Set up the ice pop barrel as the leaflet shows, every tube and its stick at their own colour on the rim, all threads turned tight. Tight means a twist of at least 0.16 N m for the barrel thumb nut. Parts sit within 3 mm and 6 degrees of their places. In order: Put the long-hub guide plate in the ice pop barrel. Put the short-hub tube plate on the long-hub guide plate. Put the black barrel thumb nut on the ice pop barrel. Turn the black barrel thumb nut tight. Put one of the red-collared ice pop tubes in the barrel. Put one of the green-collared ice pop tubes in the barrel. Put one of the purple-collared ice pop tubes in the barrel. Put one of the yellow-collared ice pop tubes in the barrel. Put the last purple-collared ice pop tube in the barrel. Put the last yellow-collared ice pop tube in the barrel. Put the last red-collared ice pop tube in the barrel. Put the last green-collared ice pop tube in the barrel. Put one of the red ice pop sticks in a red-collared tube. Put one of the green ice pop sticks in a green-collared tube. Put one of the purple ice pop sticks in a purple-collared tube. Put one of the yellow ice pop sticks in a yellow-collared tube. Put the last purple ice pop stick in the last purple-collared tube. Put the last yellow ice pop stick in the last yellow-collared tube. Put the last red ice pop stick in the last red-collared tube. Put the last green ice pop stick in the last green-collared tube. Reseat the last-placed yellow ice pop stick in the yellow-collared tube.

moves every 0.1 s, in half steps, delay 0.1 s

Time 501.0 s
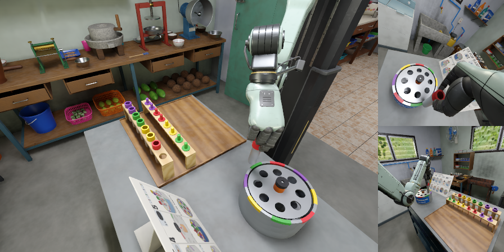C541 R552596347502599512498512401016t520531648i520578650m508554576r487551567e583586429

R579512480503468492500
R563518485504476494500
R535520491500486496500
R512518497
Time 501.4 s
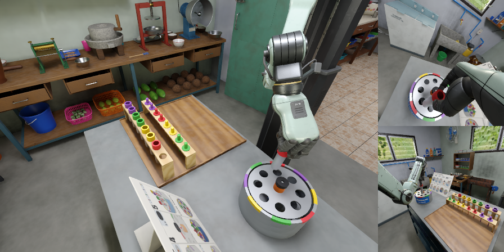C541 R569598342504599516522514403016t520531648i520578650m508554576r487551567e587585426

R502508500500498498500
R500502500500500498500
hold
hold
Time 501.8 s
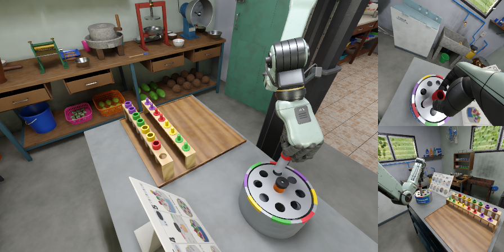C541 R571601342504599515525514404016t520531648i520578650m508554576r487551567e588586427

hold
hold
hold
R500508500
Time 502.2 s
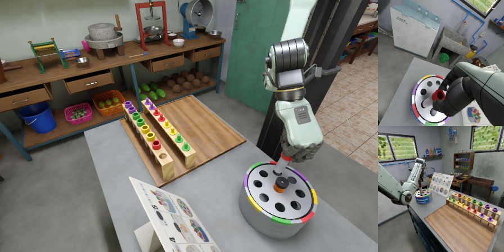C541 R571601342505599515524514404016t520531648i520578650m508554576r487551567e588586427

R504516502
R504520504
R502518504
R500512500
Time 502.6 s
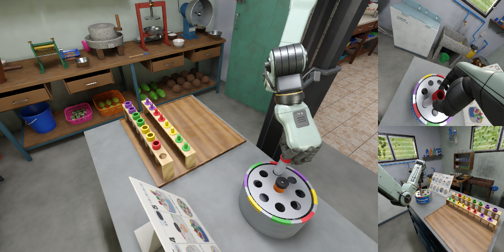C541 R571604342505599515524514404016t520531648i520578650m508554576r487551567e588587428

R498508496
R500508504492500503500
R503508516486500503500t500510498i502489497
R506508526480500503500
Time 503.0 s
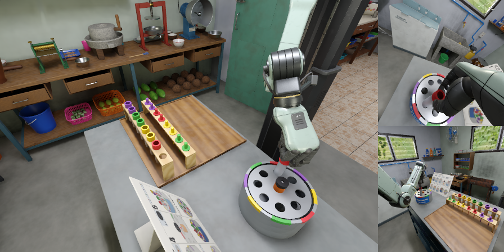C541 R571607342504599512524510404016t520531648i520578650m508554576r487551567e589588430

R506506526478500506500
R505504516486500503500
hold
hold
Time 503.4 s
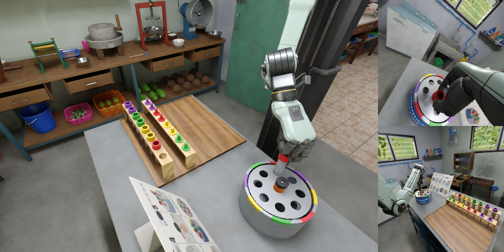C541 R572608346501600499524499403016t520531648i521578650m508554576r487551567e594592441

hold
hold
hold
R500498502
